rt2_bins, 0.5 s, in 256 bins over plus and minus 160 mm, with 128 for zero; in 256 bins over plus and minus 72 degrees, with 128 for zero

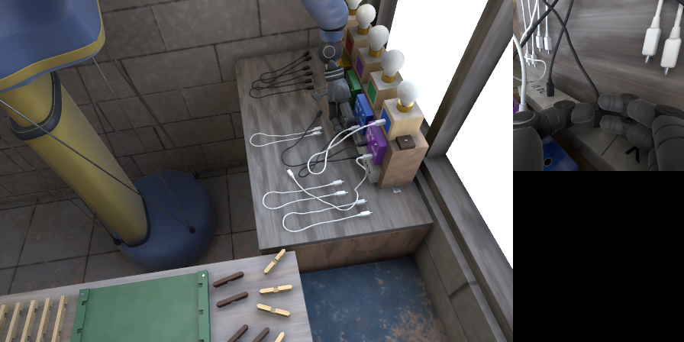R 771 -412 815, -4 -61 -79, 15 78 -61, 4, tips 0 -16 158, 15 9 159, -15 13 160. Camera 297 -1047 1683, 14 57 -81, 93 -36 -10

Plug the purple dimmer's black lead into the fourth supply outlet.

0 128 128 128 128 128 128 227 128 120 131 128 137 130 128 136 131
